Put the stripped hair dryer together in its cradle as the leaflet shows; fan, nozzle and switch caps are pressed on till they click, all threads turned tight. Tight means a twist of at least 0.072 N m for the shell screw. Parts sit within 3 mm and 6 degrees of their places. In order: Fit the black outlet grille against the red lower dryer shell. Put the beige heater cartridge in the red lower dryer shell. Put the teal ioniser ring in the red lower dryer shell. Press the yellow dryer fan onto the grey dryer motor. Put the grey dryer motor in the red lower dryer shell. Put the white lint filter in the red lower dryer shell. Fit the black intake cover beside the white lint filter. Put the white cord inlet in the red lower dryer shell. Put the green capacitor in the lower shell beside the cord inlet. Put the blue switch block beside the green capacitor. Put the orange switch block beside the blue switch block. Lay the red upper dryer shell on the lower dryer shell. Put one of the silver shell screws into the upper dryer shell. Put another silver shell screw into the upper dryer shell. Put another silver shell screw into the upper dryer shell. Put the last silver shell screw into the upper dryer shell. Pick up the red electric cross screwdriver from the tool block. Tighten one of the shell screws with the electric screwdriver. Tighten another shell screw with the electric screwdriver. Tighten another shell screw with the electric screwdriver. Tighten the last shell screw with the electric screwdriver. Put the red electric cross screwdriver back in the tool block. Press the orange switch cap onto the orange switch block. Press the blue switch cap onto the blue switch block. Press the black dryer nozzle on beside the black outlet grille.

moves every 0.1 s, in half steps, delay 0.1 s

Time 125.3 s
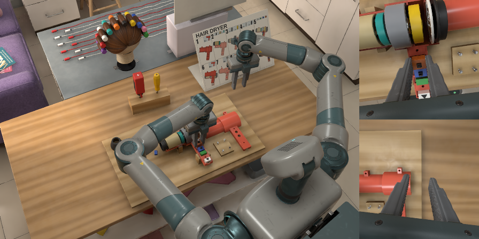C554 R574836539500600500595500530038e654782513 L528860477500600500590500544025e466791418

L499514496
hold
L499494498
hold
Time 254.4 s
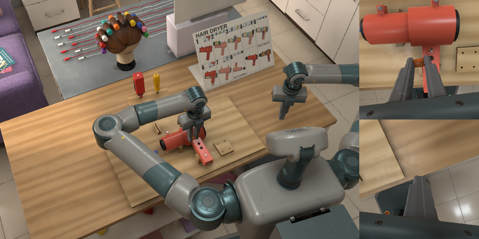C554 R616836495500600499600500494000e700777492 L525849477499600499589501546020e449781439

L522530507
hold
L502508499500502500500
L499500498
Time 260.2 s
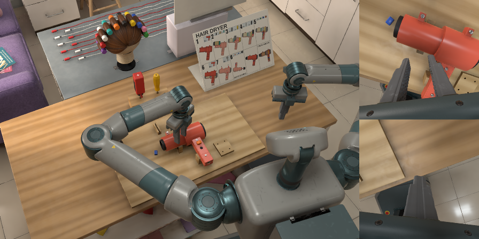C554 R615836495500600500600500494000e700776492 L505846475500600500552500585039e437780424

L428504494501446502500
L428508494501446502500
L428514494500448500500
L428520494500448500500
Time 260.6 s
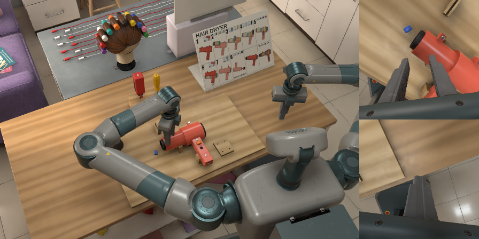C554 R615836495500600499600500494000e700777492 L494847474500600500526500597039e433780416

L428524494500448500500
L434540494500452500500
L445558494500462500500
L463568496500474500500
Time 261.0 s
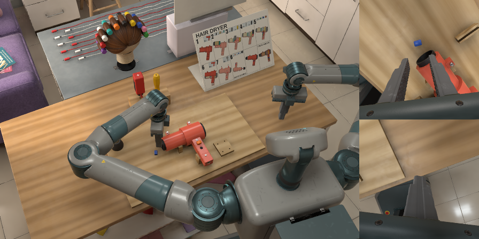C554 R615836495500600500600500494000e700777492 L484853473500600500501500600039e429783408

L480568497
L493548498
L497528499501498502500
hold
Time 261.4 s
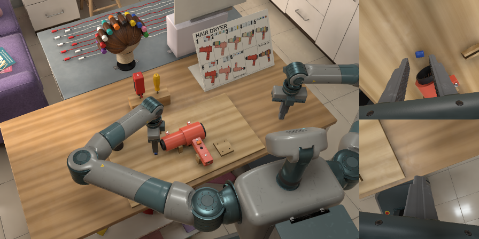C554 R615836495500600499600500494000e700777492 L482862473500600499494501600039e429788407

hold
L501500497
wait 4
L502498499
hold
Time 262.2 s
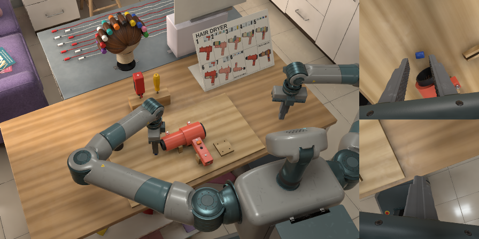C554 R615836495500600499600500494000e700777492 L482862473500600499494500600039e429788407

hold
L502514499
L500530500
L500548500502498499500e504518505
L500558500
L502554499
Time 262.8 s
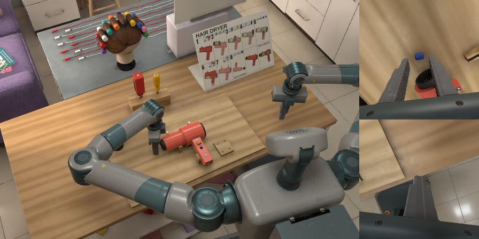C554 R615836495500600500600500494000e700777492 L482867474500600500494500600039e429790408

L501546497
L501528497
hold
hold
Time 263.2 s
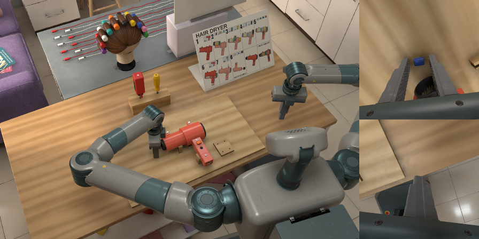C554 R615836495500600500600500494000e700777492 L482874473500600500494500600039e430793408

L500500500
hold
L500498500500500500474
hold
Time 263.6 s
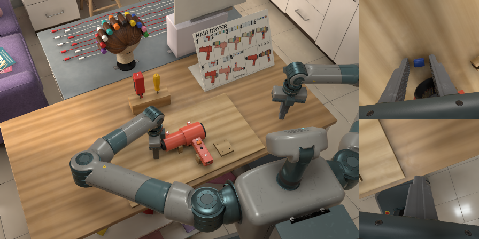C554 R615836495500600500600500494000e700777492 L482874474500600500494500600019e430793408

hold
hold
L501498497500500500492
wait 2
L501474497
L501448497
L502410499
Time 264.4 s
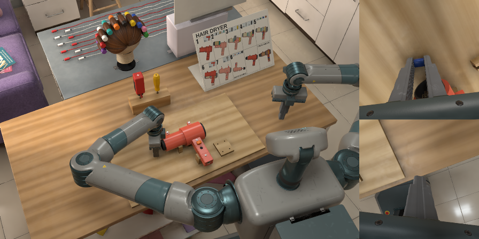C554 R615836495500600499600500494000e700777492 L482873474500600500494500600019e429792407

L504384499500502500500
L508362499500504500500e501438508
Re496500501 L516354498498510501500e505432513
L535370496498524501500e512440528
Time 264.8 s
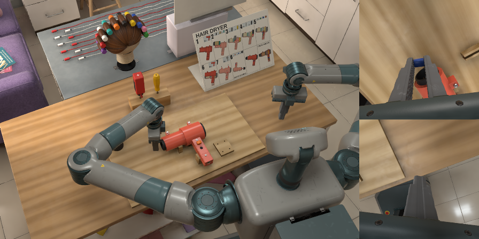C554 R615836495500600499600500494000e700777492 L482856474500600501495499600019e429784407

L554398496498538501500e518450538
L568434495498548501500
L575466495500552500500
L577484496500554500500
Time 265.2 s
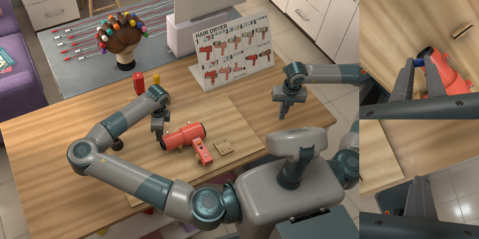C554 R615836495500600499600500494000e700776492 L490841474500600500513500599019e432777413

L579494495500554500500
L579498495500554500500
L581498495499554498500
L581500495499556498500
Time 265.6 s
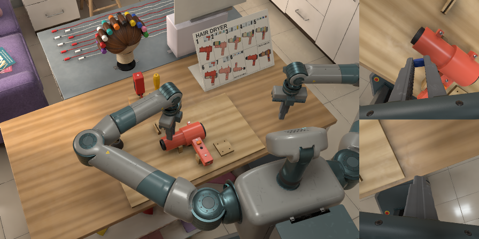C554 R615836495500600499600500494000e700776492 L501840473499600500540500591019e436777421

L579500495499556498500
L579502495500556500500
L579504495500554500500e542498559
L579512495500554500500
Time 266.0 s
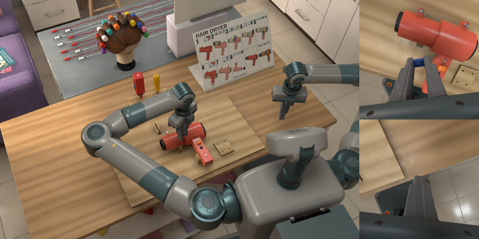C554 R615836495500600500600500494000e700776492 L513840473500600500565500576019e442777430

L579522495499554498500
L576536494499554498500
L570548494501550497500
L553554494502538499500
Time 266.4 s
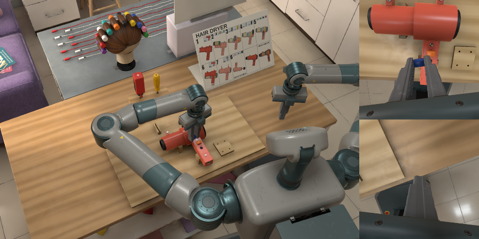C554 R616836495500600500600500494000e700776492 L525844472500600499584500554019e449779439

L532556495
L516540497
hold
L501508497500502500500
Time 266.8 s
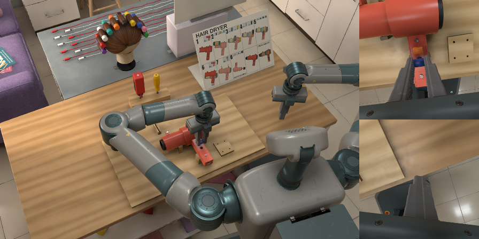C554 R616836495500600499600500494000e700776492 L531852472500600500590500543019e451784442

hold
hold
L499500498
hold
L501502496
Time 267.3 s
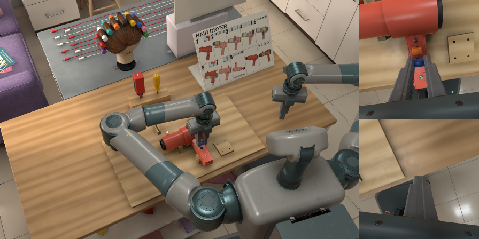C554 R616836495500600499600500494000e700776492 L531853472500600500591500543019e452784442

L502506493
L501510491
L501512491
L501512491
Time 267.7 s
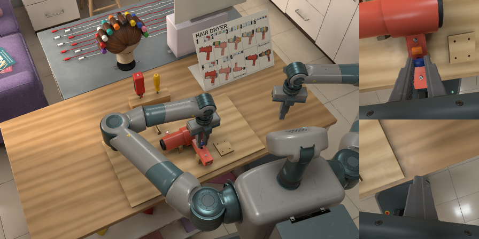C554 R616836495500600499600500494000e700776492 L531854471500600500590500543019e452785442

L502512493
L500512494
L501514496
L499514498
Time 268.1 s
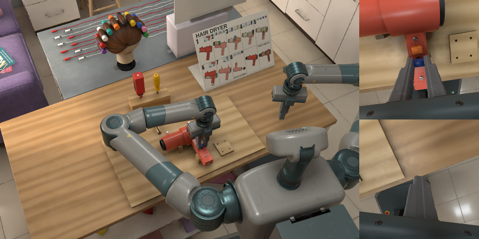C554 R616836495500600499600500494000e700776492 L531856471500600500590500543019e452787442

L499514498
L499514498
L499514498
L499520498
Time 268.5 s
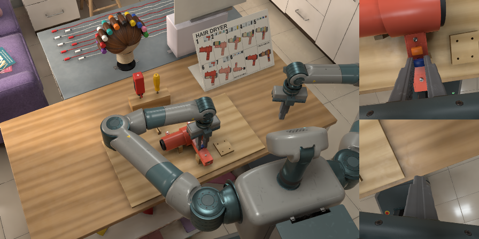C554 R616836495500600500600500494000e700776492 L531858471500600500590500543019e452788442

L499522498
hold
L499500498
hold
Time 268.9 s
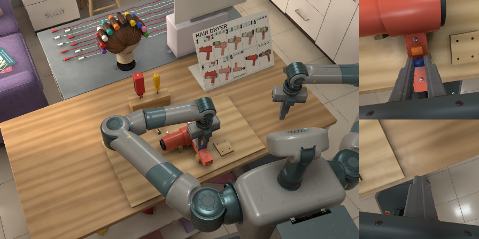C554 R616836495500600500600500494000e700776492 L531858471500600500591500543019e452788442

hold
hold
L499500498
hold
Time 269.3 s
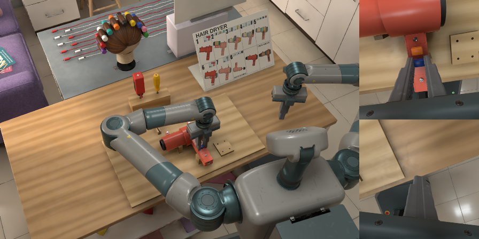C554 R616836495500600499600500494000e700776492 L531858471500600500591500542019e452788442

R490500497498504501510 L499500498500500500513
R476504498492510501508
R453508498484518502506 L499498498
R429512498478528504500
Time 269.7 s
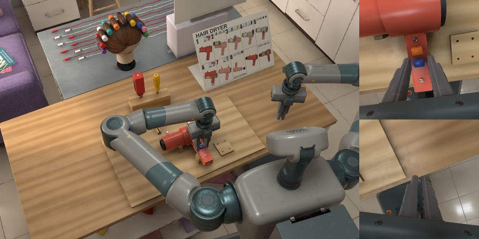C554 R613837495499600496600500490007e698777494 L531858471500600500591500543032e452788442

R411516495472536506520 L499484498
R401518497469540507500 L497464497502498499500
R397518496467542509512 L475448502505492502509
R393518498468542511500e434530530 L437444508510482505500
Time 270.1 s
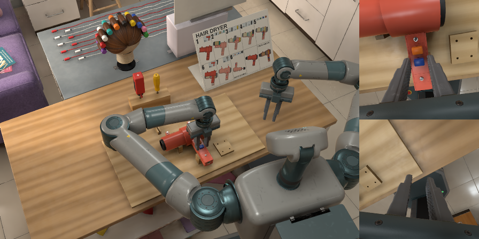C554 R599840495494598481596500471039e687780499 L530854471500600500590500543040e451786441

R391518498469544513511e443530524 L397452515516472509511
R389518499469544515500 L368464517519464510500
R387518500470544517511 L352472520520460514508e429476406
R388516501471542519500 L344480521521456516500
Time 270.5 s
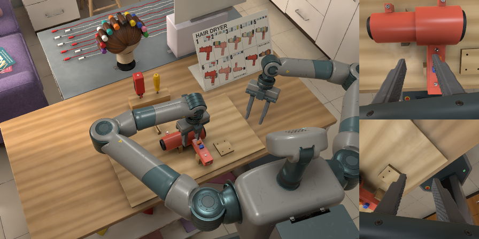C554 R583843495482593468587499450061e678785503 L513848474494599508582500557059e442782430

R389516503471542521511 L342484522519456519508
R391518503474544522500 L342490520519456519500
R389516505475544524511 L342494520518456521507
R388514506478544527500 L341498518518456521500
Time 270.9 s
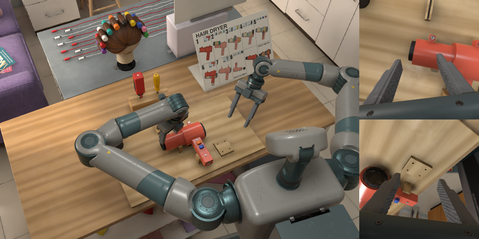C554 R566845496465585461574499432083e672792504 L489846477483597516567500575074e433780416

R388514506478544529511 L343504517516456522503
R388516508478544529500 L343512517514458523500e478510449
R391516509481542530511 L345522517513458525500e481512458
R393516510483542529500 L346532514513458525500e487514469
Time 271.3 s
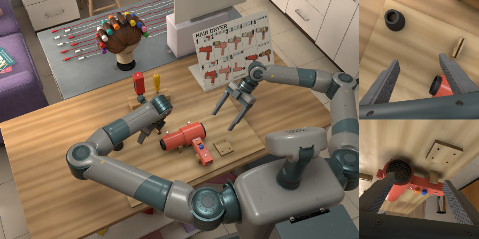C554 R548848497445574461557499418105e669801504 L466848480469593517548500588077e429781407

R412524510486536526500 L354542513511460524500
R438534505492526520500 L366550511510464522500
R467536503496514512500 L393556508507470519500
R487526500 L432558505
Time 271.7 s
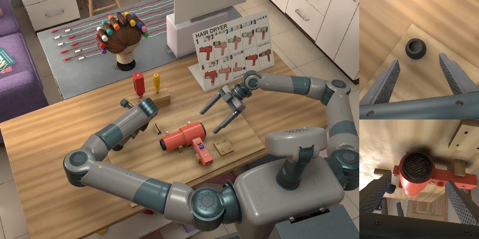C554 R537853498432565467543499410105e666809503 L444855482455588514530500595077e427785403

L467548503
hold
hold
hold
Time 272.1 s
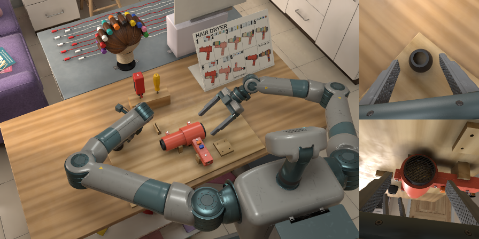C554 R536854498431564467543500410105e666811502 L440861483452587513526500597077e427787403

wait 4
R504498499
L504498499
hold
R502498499
hold
hold
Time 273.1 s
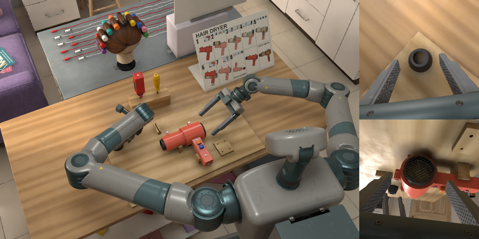C554 R536854499431564467543500410105e666811502 L440861483452587513526500597077e428788403

R492510494 L496512501
R480524490 L491528503
R467538486 L485546505
R460544482 L481556507
R462540484 L479554505
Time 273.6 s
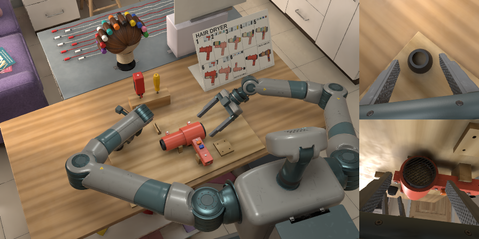C554 R533858497431564467543500410105e663814502 L439866483452587513526500597077e428790404

R469532484 L482544504501500502500
R479520488 L488526502
hold
hold
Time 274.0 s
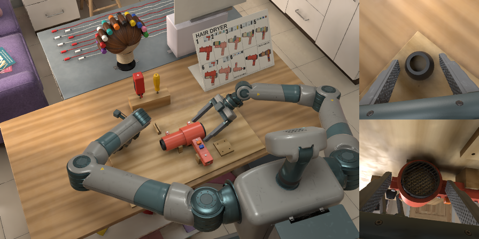C554 R528863495431564467543500410105e659816502 L436873484451586513526500597077e428793404

hold
hold
R501498497500502500467 L501498497500500500467
hold
hold
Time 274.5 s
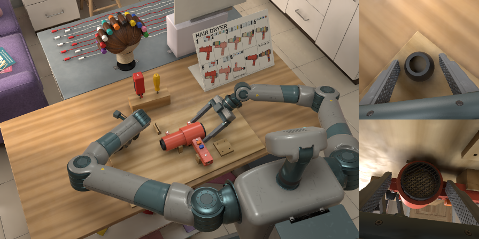C554 R528864495431564467542500409091e658816502 L435873484451586513526500597057e428793404

hold
L502496499
hold
hold
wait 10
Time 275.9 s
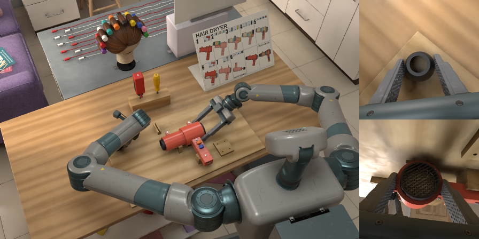C554 R528864495431564467542500409083e658816502 L435873484451586513526500597057e428793404

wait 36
L504474499
L508452497499498496500
L519446493497492484500
L533458486494486470500
L545476484492482460500
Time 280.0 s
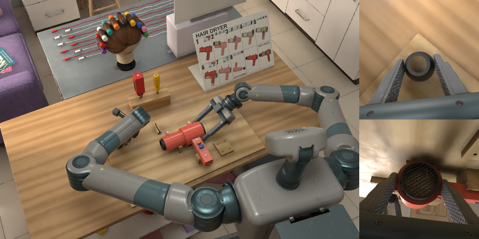C554 R528864495431564467542500409083e658816502 L437868484454588511524500597057e428790403

L553488481492480454500
L555494483492478452500
L557496482493478451500
L557496482495478451500e495496487
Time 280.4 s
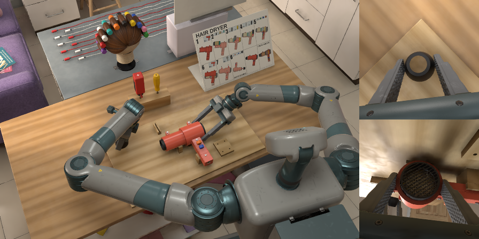C554 R528864495431564467542500409083e659816502 L444866481475597504513500599057e427789401

L558494484497478450500e494498483
L556492484499478449500e493506475
L557492486499478449500e493512475
L557492486501478449500
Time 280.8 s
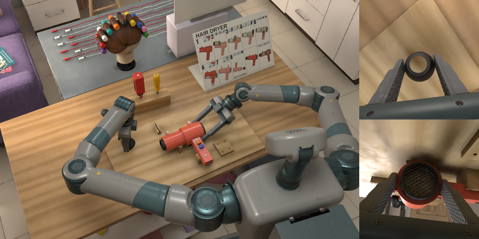C554 R528864495431564467542500409083e658816502 L452866479500600500502500600057e426790397

L557492486502478451500
L557490488503478450500
L555488489505478449500
L555488489508478451500
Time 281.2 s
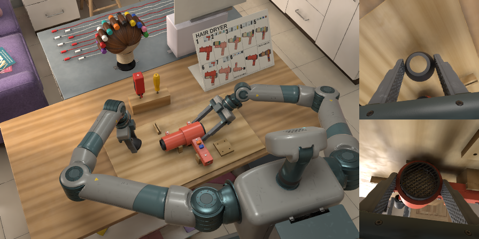C554 R528864495431564467542500409083e659816502 L460865477526597503490500600057e424792392

L554486490508478451500
L554486490510478450500
L552486492510478452500
L552486492512478451500
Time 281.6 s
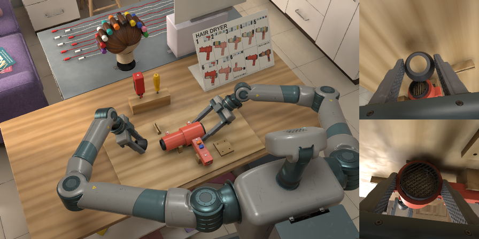C554 R528864495431564467542500409083e659816502 L468863476549586511479500598057e423795384

L550484493515478452500
L550482493517478452500
L549482493517478452500
L549486493517478453500
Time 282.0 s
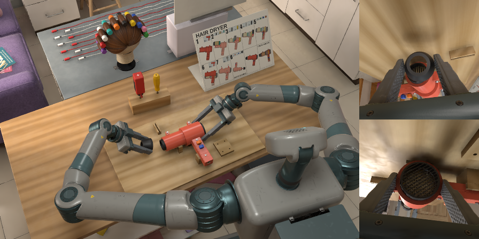C554 R528864495431564467542500409083e659816502 L476861475567571523468499595057e422798375

L544494493517480458500
L532512495512484468500
L520528495508490480500
L510528499
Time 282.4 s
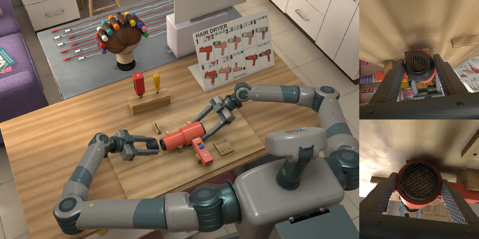C554 R528864495431564467542500409083e659816502 L482861474577553535458500591057e423801369

L506518498503498497500
hold
hold
hold
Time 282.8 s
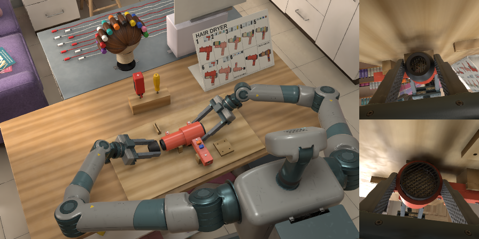C554 R528864495431564467542500409083e659816502 L483864474578550537457500590057e423803368

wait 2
L507500502
L511500502
L517500505e501500515
L518498504
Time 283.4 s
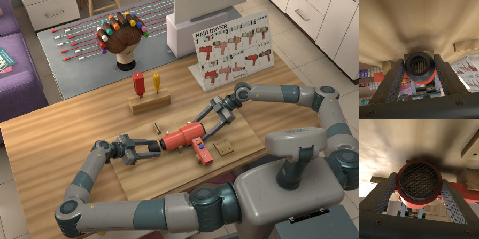C554 R528864495431564467542500409083e658816502 L483865474578550537457500590057e423803369

L517498505
L517498505
L514498504
L514498504
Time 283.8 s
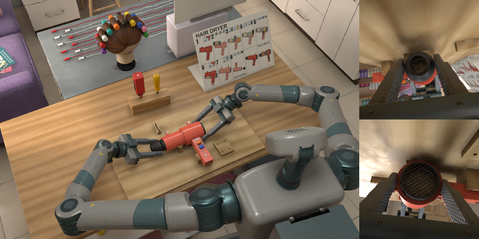C554 R528864495431564467542500409083e658816502 L486865475578550537457500590057e423803370

L514496504
L515498505
L515498505
R499498498 L517498505
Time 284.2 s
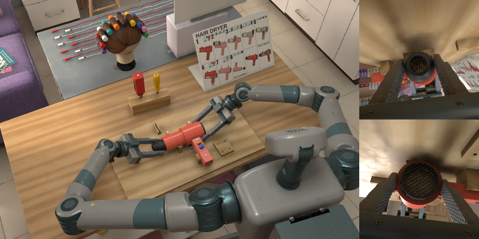C554 R528864495431564468542500409083e659816502 L487865476578551537457500590057e423803371

R495498498 L519498506
R492498494 L519498506
R490498495 L522498507
R487498494 L522498507
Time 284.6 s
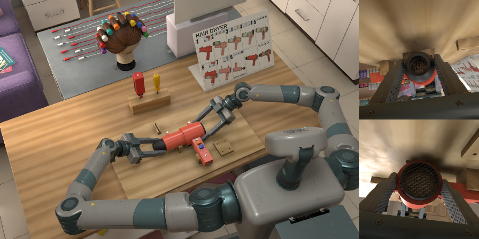C554 R528864495431565468542500409083e658816502 L488865476578551537457500590057e423803371

R487498492 L524498508
R487498492 L522498507499500498500
R486498490
R487498492
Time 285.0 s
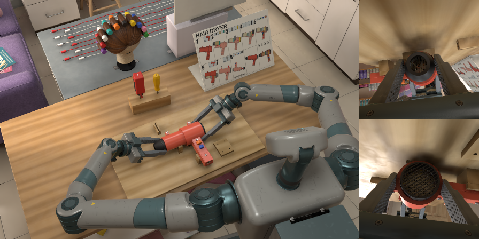C554 R528864495431565467542499409083e658816502 L489865477577551537457500590057e423803372

R491498493 L517498505
R494498496 L512498504
R499498496 L507498502
R504498499 L504498499
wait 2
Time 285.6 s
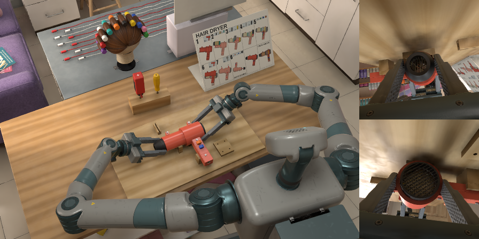C554 R528864495431565467542499409083e658816502 L489865477578551537457500590057e423804372

hold
hold
R502498499501500502523 L502498499500500500523
hold
L502496499
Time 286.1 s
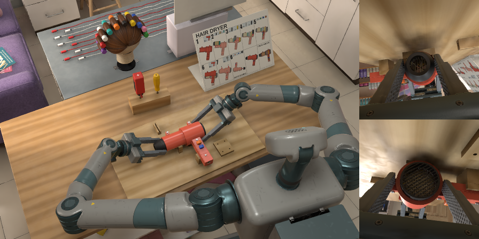C554 R528864495431565468542500409106e658816502 L489865477578550537457500590080e423804372

R504496499
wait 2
R504496499 L501496497
R512484504 L491486493
R524468508 L478472486
